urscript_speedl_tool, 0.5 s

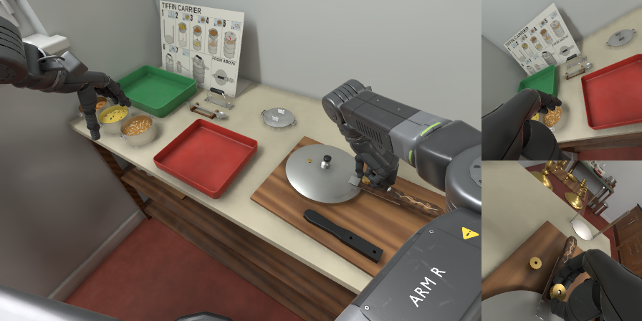R 288 497 369, 0 100 0, 81 0 -58, 19, tips 15 29 124, 24 63 125, 6 64 125, -10 40 60, -21 40 54. L -311 317 429, 0 100 0, -22 0 -97, 96, tips 15 12 123, 21 -106 124, 4 -106 125, -13 -107 122, -28 -104 102. Base. Camera 1368, -5 75 67, 100 7 0

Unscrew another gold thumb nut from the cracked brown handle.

speedl(in_tool([-0.001, 0.000, 0.001, 0.00, -0.01, -1.93]), a=5) # right
rq_move(242) # right
set_thumb([-0.002, -0.012, 0.003]) # right
set_index([0.001, 0.005, 0.001]) # right
set_middle([0.000, 0.006, 0.001]) # right
set_ring([0.000, 0.002, -0.005]) # right
set_little([-0.001, 0.002, -0.005]) # right
speedl(in_tool([0.001, 0.000, 0.000, 0.00, 0.00, 0.00]), a=5) # left
rq_move(0) # left
set_thumb([0.000, 0.000, 0.000]) # left
set_index([0.000, 0.000, 0.000]) # left
set_middle([0.000, 0.000, 0.000]) # left
set_ring([0.000, 0.000, 0.000]) # left
set_little([0.000, 0.000, 0.000]) # left
set_base([0.000, 0.000, 0.000])
